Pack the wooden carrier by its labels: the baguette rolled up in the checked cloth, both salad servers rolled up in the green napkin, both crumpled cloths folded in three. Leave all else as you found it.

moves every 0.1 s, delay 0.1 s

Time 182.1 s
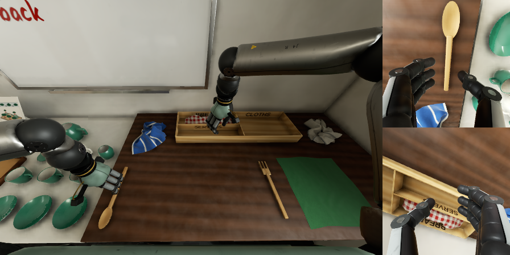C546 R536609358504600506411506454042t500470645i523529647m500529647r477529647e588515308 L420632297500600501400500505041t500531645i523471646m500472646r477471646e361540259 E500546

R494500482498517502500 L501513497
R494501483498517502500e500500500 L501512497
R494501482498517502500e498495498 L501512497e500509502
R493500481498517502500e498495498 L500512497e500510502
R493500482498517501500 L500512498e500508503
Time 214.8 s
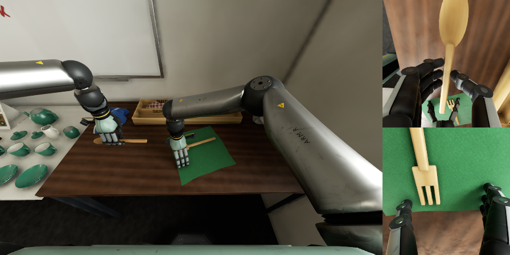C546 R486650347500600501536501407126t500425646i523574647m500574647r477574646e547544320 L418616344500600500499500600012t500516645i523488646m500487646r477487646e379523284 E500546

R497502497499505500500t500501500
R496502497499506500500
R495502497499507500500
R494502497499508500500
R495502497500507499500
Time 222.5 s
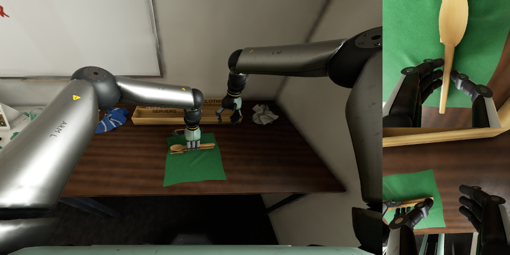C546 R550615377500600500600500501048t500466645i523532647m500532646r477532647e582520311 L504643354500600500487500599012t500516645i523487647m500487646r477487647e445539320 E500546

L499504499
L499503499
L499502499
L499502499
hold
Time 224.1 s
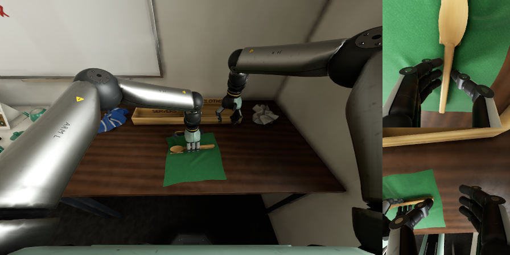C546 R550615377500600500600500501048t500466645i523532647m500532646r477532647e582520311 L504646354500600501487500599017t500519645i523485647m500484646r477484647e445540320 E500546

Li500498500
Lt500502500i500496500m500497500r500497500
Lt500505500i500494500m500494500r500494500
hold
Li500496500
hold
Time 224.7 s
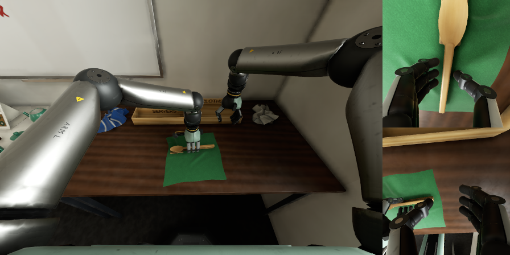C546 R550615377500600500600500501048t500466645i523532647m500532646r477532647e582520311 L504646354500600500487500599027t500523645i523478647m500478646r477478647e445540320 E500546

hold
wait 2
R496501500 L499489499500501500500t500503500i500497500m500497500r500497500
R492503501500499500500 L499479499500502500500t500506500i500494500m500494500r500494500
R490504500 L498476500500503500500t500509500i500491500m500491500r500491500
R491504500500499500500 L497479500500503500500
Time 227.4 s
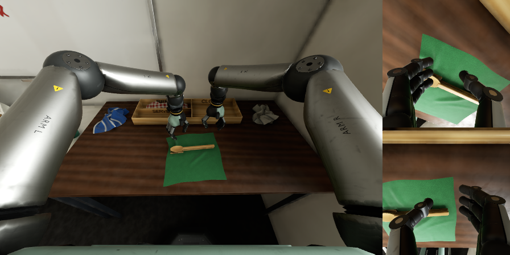C546 R533632380500600500600500509048t500466645i523532647m500532646r477532647e568533318 L484635371500600500586500551048t500534645i523468647m500468647r477468647e439531318 E500546

R495509499 L493500506501518500500e502507502
R495509499501499500500 L495501505501517500500e503507502
R495509499 L497503503500512500500
R495510499500499500500 L497505502500507500500
R496510500 L498508502500505500500
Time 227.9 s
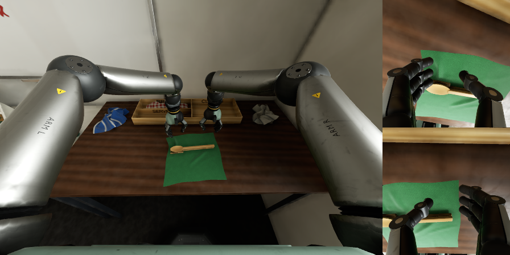C546 R530637381500600500599500510048t500466645i523532647m500532646r477532647e565536319 L481636374500600500597500525048t500534645i523468647m500468647r477468647e438533318 E500546

R495509500 L497511502500504500500e504514503
R496510500500499500500 L498513502500504500500e503519504
R496510499 L498513501500504500500
L499508500501503500500
R500501498
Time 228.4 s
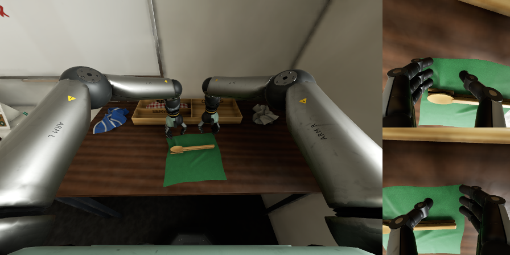C546 R528643381500600499599500512048t500466645i523532647m500532646r477532647e562541320 L480643375500600500599500516048t500534645i523468647m500468647r477468647e439539319 E500546

hold
R500499498
hold
hold
R499503499 L499503499
R498507499 L498507500500499500500
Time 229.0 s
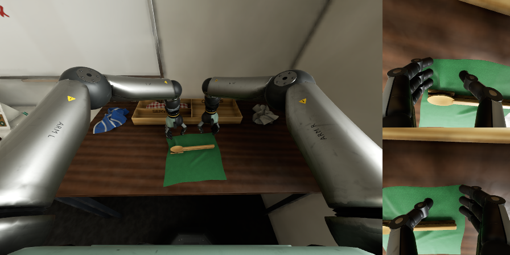C546 R528643381500600500599500512048t500466645i523532647m500532646r477532647e562541320 L480643376500600500599500516048t500534645i523468647m500468647r477468647e439539320 E500546

R498509499e495515502 L497509500
R499508499e497515502 L497508500
R500506499e497511502 L498507499500499500500
R499505499 L499505499
R500504498 L499504499
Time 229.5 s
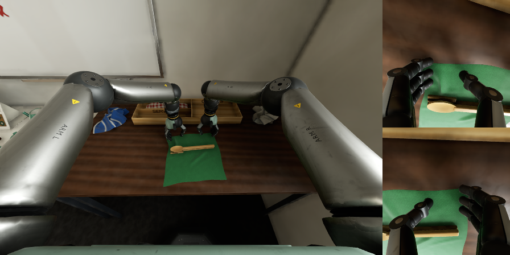C546 R527647382500600500599500512048t500466645i523532647m500532646r477532647e561545320 L479647376500600500598500518048t500534645i523468647m500468647r477468647e439542320 E500546

R500504498 L499503499
R500503498 L500503499
R500503499 L500503499
L500504498
R500502499 Lr500501500
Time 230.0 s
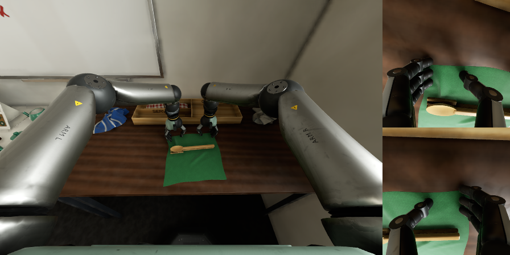C546 R527649382500600500599500511048t500466645i523532647m500531646r477531647e560547321 L479649377500600500598500518048t500534645i523468647m500468647r477467647e439543320 E500546

Rr500501500 L500505499
Lt500500499
Rm500501501
hold
Rt500502500i500499500m500499500r500499500 Lt500498500i500502500m500501500r500502500
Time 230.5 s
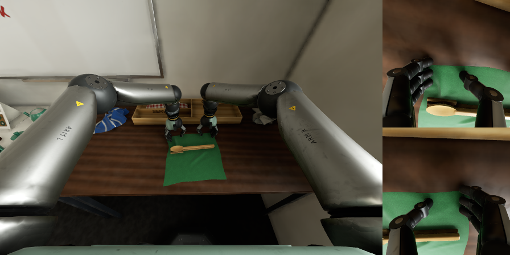C546 R527649382500600500599500511048t500466645i523532646m500531646r477531646e559548321 L479649377500600500598500518048t500534645i523468647m500468646r477468646e440544321 E500546

R499502499t500504499i500498500 L501504499t500497500
R498502498t500510498i500495499m500495499r500495499 L502503499t500491498i500505499m500505499r500505499
R497503498t500516496i500492499m500492499r500492499 L503503499t500485497i500509499m500508499r500508499
Rt500516496i500491499m500491499r500491499 L503503498t500484496i500510498m500509499r500509499
R497502498t500513497i500491499m500492499r500492499 L503503498t500487497i500509499m500508499r500508499
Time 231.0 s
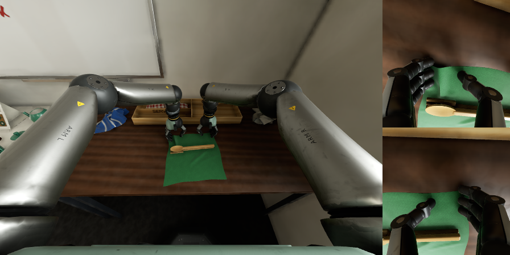C546 R526649382501600500599499511037t500473644i523529646m500528645r477528646e559548321 L479649377500600500598500518038t500527643i523471646m500471646r477471646e440544321 E500546

R497502498t500510498i500491499m500493499r500492499 L503503499t500490498i500508499m500507499r500508499
R496502498i500492499m500493499r500493499 L503503499t500492498i500507499m500507499r500507499
Rt500505499i500493500m500494500r500494500 L503502499t500494499i500506499m500506500r500506500
R497501498t500503500 L503502498i500506500m500505500r500505500
R497501498i500496500m500497500r500497500 L503502499t500496500i500505500m500504500r500504500
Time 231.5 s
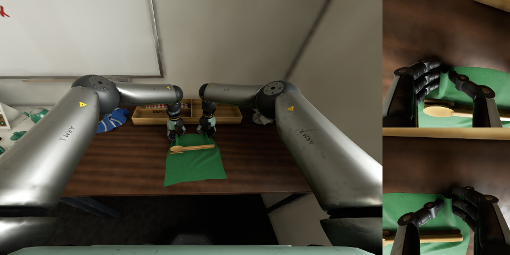C546 R525650382501600500599499511011t500488640i523517645m500517644r477517644e558548321 L481649377500600500598500518011t500512640i523483644m500483644r477483644e442544321 E500546

R497501498r500497500 L503502499m500503500r500504500
R497501498t500499502i500498501m500499501r500499501 Lt500499501m500502501r500502501
Rt500497502i500500501m500500501r500500501 L502501498t500502502i500500501m500500501
Rt500496502i500501501m500501501r500501501 Lt500504503m500499502r500499502
Rt500496502i500501501m500501501r500501501 Lt500504502i500499501
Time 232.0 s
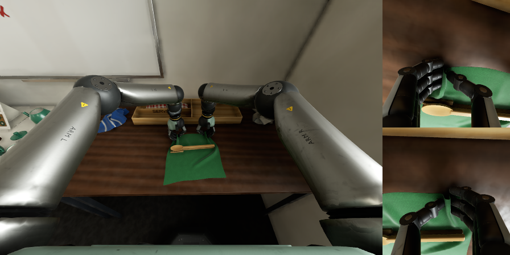C546 R524650382500600500599500511009t500488642i523515645m500515645r477515645e558548321 L482649377500600500598500518005t500510641i523487644m500486644r477486644e442544321 E500546

Rt500496502i500502501m500502501r500502501 Lt500505502i500498501m500498501r500498501
R499502498t500495502i500503501m500503501r500503501 Lt500507502i500497501m500496501r500496501
Rt500494501i500504501m500504501r500504501 Lt500508502i500495501m500495501r500495501
Rt500494501 Lt500507502m500495502r500495502
Rt500494502i500504502m500504502r500504502 Lt500507502i500495501m500495502r500495502
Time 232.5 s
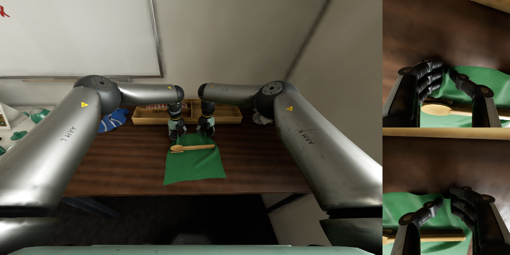C546 R524650382500600500599500511016t500483644i523516646m500516645r477516645e557548321 L482649377500600500598500518015t500516643i523484646m500484645r477484645e442544321 E500546

Rt500495502m500504502r500504502 Lt500506502i500496501
Rt500495502i500504502m500504502r500504502 Lt500506502i500498501m500496502r500496502
Ri500504501r500504501 Li500500501m500496502r500496502
Ri500504501m500504501r500504501 Lm500496501r500495501
Ri500504501 Li500501500m500496501
Lm500496501r500496501
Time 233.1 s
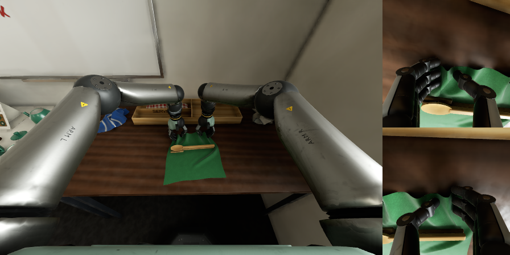C546 R524649382500600500599500512022t500479645i523518647m500518646r477519646e557548321 L482649378500600500598500518022t500522645i523480647m500482647r477482647e442544321 E500546

Rm500503501r500503501
Rt500501501i500500501m500500501r500500501 Lt500499501i500503500m500500501r500500501
R501503498t500503499i500499500m500499500r500499500 Lt500497499i500502499m500501500r500501500
Rt500510497i500495499m500496499r500495499 L500504499t500491497i500505499m500505499r500505499
Rt500516494i500491497m500492497r500492497 Lt500485494i500508497m500508497r500508497
Rt500515494 L501503498t500485494m500508498r500508498
R499502498t500511495i500492498m500494498r500494498 Li500506498r500506498
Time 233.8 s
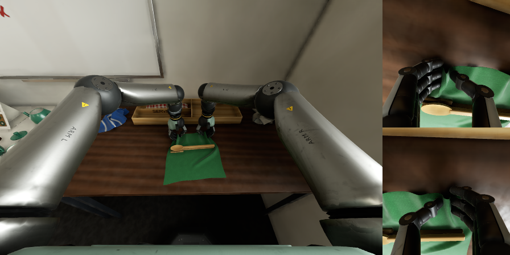C546 R524650382500600500599500511008t500488642i523514645m500514645r477514645e558548321 L482649377500600500598500518008t500513642i523487645m500486645r477485645e443544321 E500546

Rm500496499r500496499 Lt500493497i500504499m500504499r500505499
R499500498t500503499m500497500r500497500 Lt500496499i500503500m500503500r500503500
Rt500502500 Lt500498500m500502500
Rt500501501i500500501m500498501r500500501 Lt500499501i500500501m500502501r500500501
Rt500504499i500499500m500496500r500498500 Lt500496499i500502500m500504500r500502500
Rt500506498i500498499m500495499r500497499 Lt500495498r500503499
Rt500507497i500497499m500494499r500496499 L500502498t500494498i500503499m500505499r500504499
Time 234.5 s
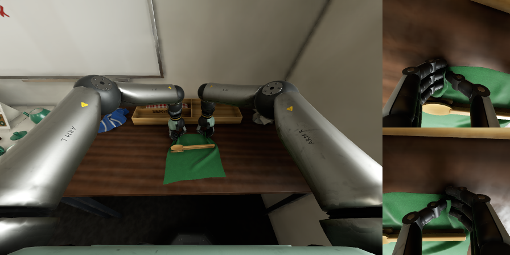C546 R524650382500600500599500511000t500493641i523507644m500512645r477509644e558548321 L482649377500600500598500518000t500506641i523493644m500489645r477491644e442544321 E500546

R499501498 Li500503499
Ri500498500 L501502498t500493498m500506499
Ri500498500m500493499r500498500 Lr500502500
Rt500506498 Lt500493497i500502500m500507498r500502500
Lt500493497m500508498r500503500
Rt500507497i500499500
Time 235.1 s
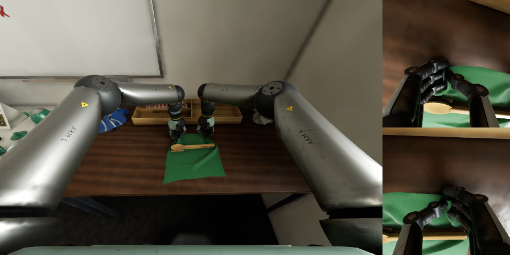C546 R523650382500600500599500511000t500494641i523504643m500512645r477506644e557548321 L482649377500600500598500518000t500505641i523496643m500489645r477494644e443544321 E500546

Rm500492498r500498499 Lt500492497i500501500
Rt500508497i500499500 Li500501500m500509498r500502499
hold
Lt500492496i500501500r500502499
Ri500499500m500491498r500498500 Li500501500m500510497
Rt500508496
Ri500499500
Rt500509496i500499500 Lt500491496i500501500
Rr500498499
Rm500490497
Ri500499500 Lr500502499
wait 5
R500500498 L499501498
R500497498r500498500 L499499498
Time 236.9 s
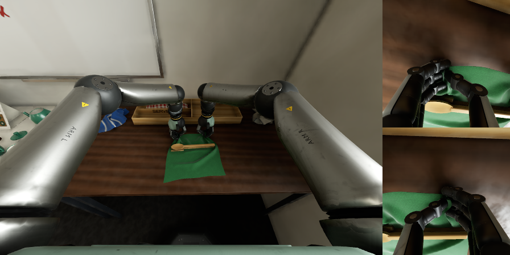C546 R523649382500600500599500512000t500495642i523501643m500512646r477504644e557548321 L483649377500600500598500518000t500505642i523499643m500488646r477496644e443544321 E500546

R500494498 L500496498m500511497
R500491498 L500493497
R501489497t500509496i500499500m500489497r500498499 L500491496r500502500
R501489495 L499490496i500501500
R502489495 L499489495t500491496m500512496
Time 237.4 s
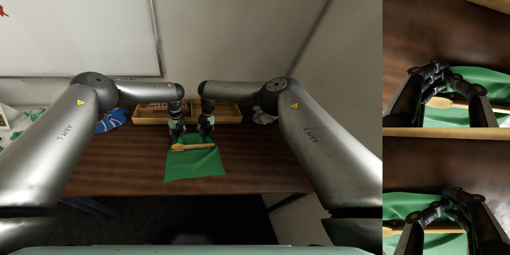C546 R523646381500600500599500512000t500496642i523501643m500512647r477502644e559545320 L483646376500600500598500518000t500504642i523499643m500488647r477497644e442542320 E500546

R502489494i500499500m500488496r500498500 L499489494
R502488493 L499488493
R503488493 L499488493m500513495r500502499
R502492495t500510495r500498499 L499492495t500490495
Ri500499500m500488496 L499497497i500501500
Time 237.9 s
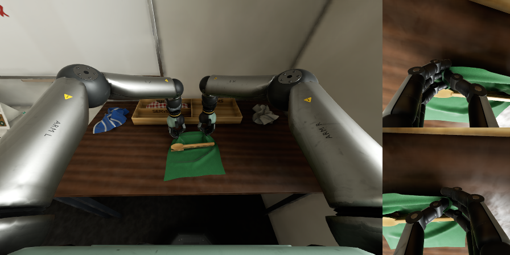C546 R524640378500600500599500512000t500496642i523500643m500512647r477501644e563540320 L482640374500600500598500518000t500504642i523500643m500488648r477498644e438538319 E500546

hold
hold
hold
hold
Rm500488495
hold
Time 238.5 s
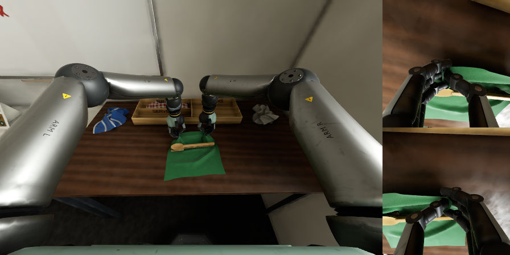C546 R524640378500600500599500512000t500496642i523499643m500512648r477501644e563540320 L482640373500600500598500518000t500504642i523501643m500488648r477498644e438537319 E500546

hold
hold
hold
hold
hold
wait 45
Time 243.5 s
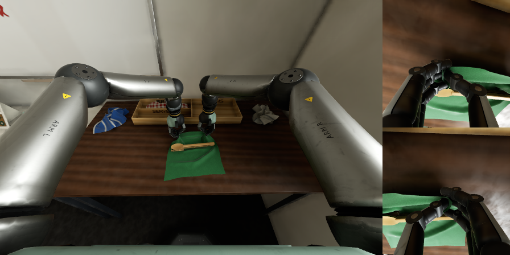C546 R524640378500600500599500512000t500496642i523499643m500512648r477501644e563540320 L482640373500600500598500518000t500504642i523501643m500488648r477498644e438537319 E500546

hold
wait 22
R503495492504500500500 L499496494504500501500
R504491486508500501500 L499493488507501501500
R504489484510500501500 L500491485509501501500
R504490484509500501500 L500492485510501501500r500501500
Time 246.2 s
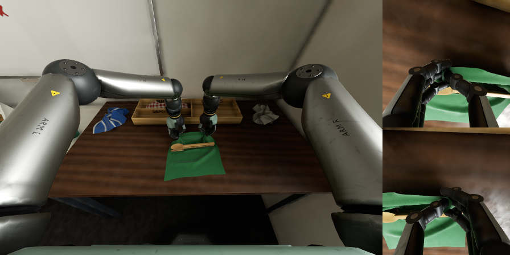C546 R524638375499600507599500512000t500496642i523499643m500512648r477501644e570537318 L482639371500600507599499517000t500504642i523501643m500488648r477499643e434535318 E500546

R503492485509501501500 L499495486510501502500
R503494486509501501500 L498496487509501502500
R504495486509500500500 L498497487509501502500
R504495486510500500500 L499497488509500502500
R504496486510500501500 L499498487509500502500r500501500
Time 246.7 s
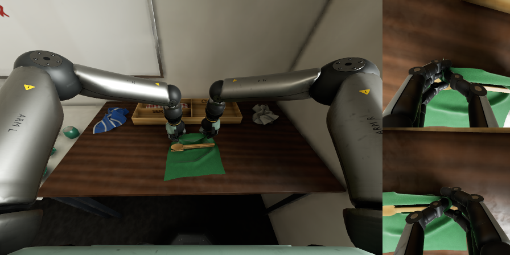C546 R525634368497597524599500512000t500496643i523499643m500512648r477501644e583533315 L483636365498597524599499515000t500505643i523501643m500488648r477499643e427530316 E500546

R504497487509500501500 L498499487509500502500
R504499487509501501500 L498500487510501502500
R503501486510501501500 L498501488510501502500m500513495
R503503486510500501500 L497503488510500502500i500501500
R504504487510500500500 L497504488510500502500
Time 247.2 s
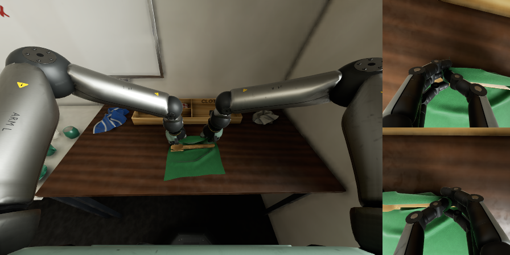C546 R526634361494590543599501512000t500496643i523499643m500512648r477501643e592533312 L483636359496590543599498513000t500505643i523501643m500488648r477500644e426528316 E500546

R504505488510501500500 L498504488510501502500
R504506488510501501500 L498505489510501502500m500513495
R504507489510500501500 L498506489510500502500
R504508490510500500500 L498507490509500503500
R503509492510501500500 L498508490509500503500
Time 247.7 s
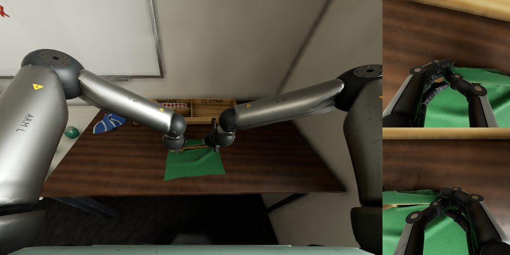C546 R527636356493582557599500512000t500495643i523499643m500511648r477501643e594535312 L483638354495582557599498512000t500505643i523502643m500488648r477500644e430530317 E500546

R502510492510501501500 L497508491509500503500
R503512492509500501500 L497509491510500502500e526510504
R503512493509500500500 L498509492509500502500
R503507495 L498505495505500502500m500513495
R502502497502501500500 L497502498
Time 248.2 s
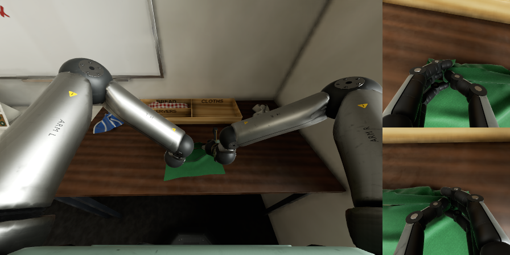C546 R527642353492571569599500512000t500495643i523499643m500511648r477501643e593542314 L484642350493572569599499511000t500505643i523502643m500488648r477500644e442534319 E500546

hold
hold
R502500500
hold
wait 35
R501502497 L498502497
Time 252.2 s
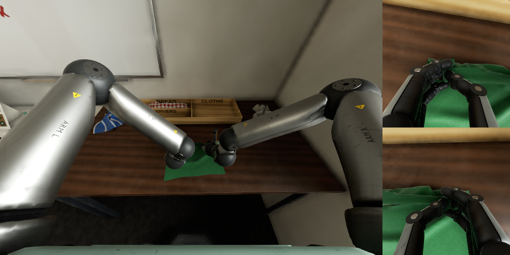C546 R527642353492571570599501511000t500495643i523499643m500511648r477501643e593543314 L484642350493571570599500511000t500505643i523502643m500489648r477500644e444535319 E500546

R500505495 L500505495
R500505495 L500505494
R501504496 L500504495
Rt500503498i500505501m500493497r500505501 L499502496t500496497i500494501m500507496r500495501
R501501498t500490501i500516503m500504499r500515503 L498501498t500509501i500484503m500497498r500485503
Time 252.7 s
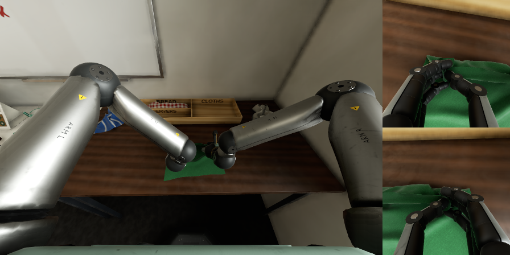C546 R527644351492571570599500511000t500496643i523499643m500511648r477501643e592545314 L484644349493571570599500511000t500505643i523501643m500489648r477500644e446537320 E500546

R502500498t500481502i500519503m500511499r500520503 L497500498t500518502i500478503m500490499r500481503
R502500498t500480502i500519502m500513499r500518502 L496500498t500520502i500481502m500487499r500481502
R502499499i500513501m500510500 L497500498i500487501
R502499499t500493500m500504500e507504497 L497499499m500495500
R502499499t500497500i500503500e510508496 L497499499t500505500
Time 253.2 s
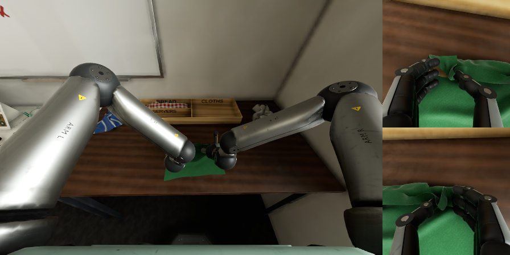C546 R528644351492571570599500511028t500476645i523521647m500523646r477521646e593545314 L483644348492571570599500511028t500523645i523479647m500478646r477478647e446537320 E500546

R502499498i500502500m500501500r500502500e509508496 L497499498i500498500m500499500r500498500
R503499495t500495500i500505500m500505500r500505500 L497500495t500504500i500495500m500496500r500495500
R503499491t500493500i500508500m500508500r500508500 L498499491t500506500i500493500m500493500r500493500
R502498487 L499498486
R503498485i500504500m500504500 L499498484i500496500e516495498
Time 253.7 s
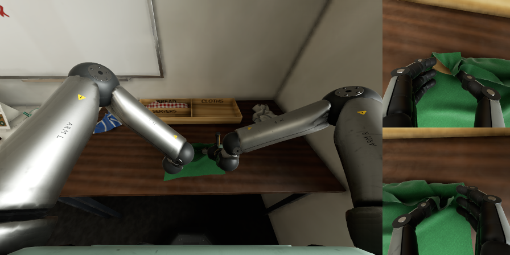C546 R530644349492571570599500511039t500471645i523528647m500528647r477528646e597547313 L482644346492571570599500511039t500529645i523472647m500473647r477472647e445537320 E500546

R503498484 L499498483e524489496
R503497484 L498497484e522487495
R502494486495503501500t500499500 L498495485496497498500e502486497
R501492489490505502500 L497492487491494495500e479485498
R500488491489506503500 L496488490489493494500
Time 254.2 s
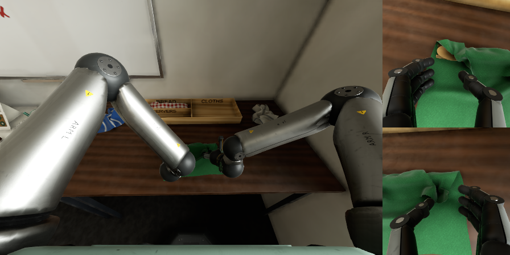C546 R531642341493575565600503508044t500468645i523530647m500530647r477531646e597546313 L480642338492575565599498515044t500532645i523470647m500470647r477470647e450530318 E500546

R501485491488507503500 L496486489489493494500
R501483491488507503500 L498485489489494494500
R501484491488507503500 L498485490489494494500
R501488492488507503500 L498487492489493494500
R500491494488507503500 L499490492489492493500
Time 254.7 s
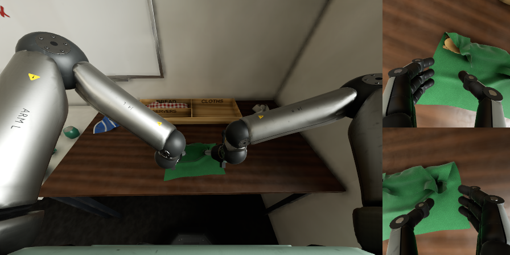C546 R532635336495587550599509495045t500468645i523530647m500530647r477531646e600539311 L479636333494587549596492527044t500532645i523470647m500470647r477470647e436523316 E500546

R500494495490511503500 L499495493492489494500
R499496494493515503500 L499497493494485495500
R499498493495517503500e486491505 L500498493495483496500
R500498494495518503500e486485503 L500498493496483496500
R500498494494517503500e489489502 L499498493496483496500
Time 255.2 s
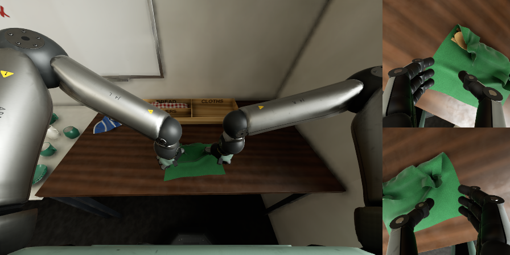C546 R533633333500593536593513466045t500468645i523530647m500530647r477531646e597533310 L479634328492593535583487554044t500532645i523470647m500470647r477470647e428521314 E500546

R499498494494517503500e493495502 L499498493495483496500
R499498495495517503500e492491501 L500499494495482495500
R500499495495517503500e491489500 L500499494496483495500
R500498494495517503500e494493500 L499498494496483496500
R499498495495517503500 L499498494495483496500
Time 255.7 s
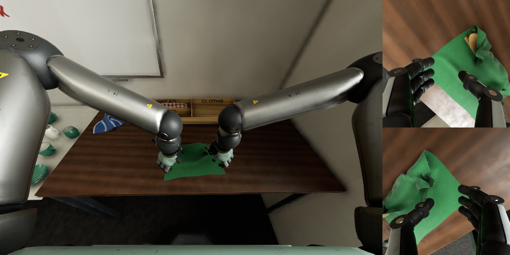C546 R533633331504596527578514439045t500468645i523530647m500530647r477531646e594529311 L479633325490596525563486577044t500532645i523470647m500470647r477470647e426522314 E500546

R500499495494517503500 L500499495495483496500
R500499496494517503500 L500499496496483496500
R500499496495517503500 L499499496496483496500
R500499496495517503500 L499499495496483495500e490502498
R499498496495517503500 L499499495496483495500
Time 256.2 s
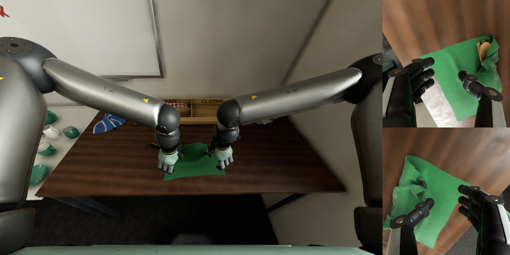C546 R533633328505599514551510415045t500468645i523530647m500530647r477531646e594530311 L479633323492599513531490595044t500532645i523470647m500470647r477470647e421524313 E500546

R500498497495518503500 L499499496495483496500
R500499497494518503500 L499499497495482496500
R500500498494517503500 L500499498496482495500
R500499498495517503500 L500499498496483495500
R500499498495516503500 L499500498496485496500
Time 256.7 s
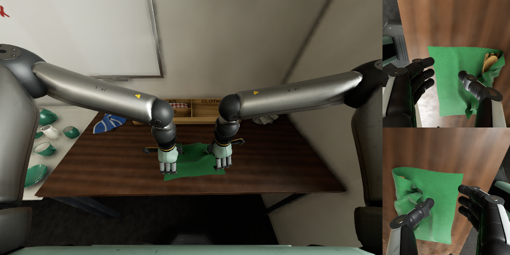C546 R533633327502600504523503403045t500468645i523530647m500530647r477531646e596532310 L479633322498600504501496600044t500532645i523470647m500470647r477470647e416527313 E500546

R500499499497510502500 L499500498497490498500
hold
hold
hold
R499505499500500500500t500501500i500499500m500499500r500499500 L501504499500500500500t500499500i500501500m500501500r500501500
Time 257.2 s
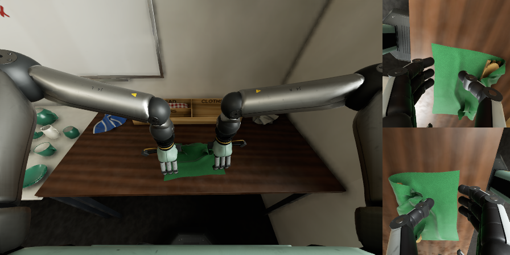C546 R533633327500600500511500401045t500468645i523530647m500530647r477531646e598534310 L479633321500600500489500599044t500532645i523470647m500470647r477470647e413529312 E500546

R499510500500501500500t500505500i500497500m500497500r500498500e496504503 L501510499500499500500
R499513502500502500500t500501500i500499500m500499500r500499500 L501513499500498500500
R499512502 L501513499500498500500
R498512501500502500500i500501500m500501500 L501512499
R498512501 L502512499501498500500
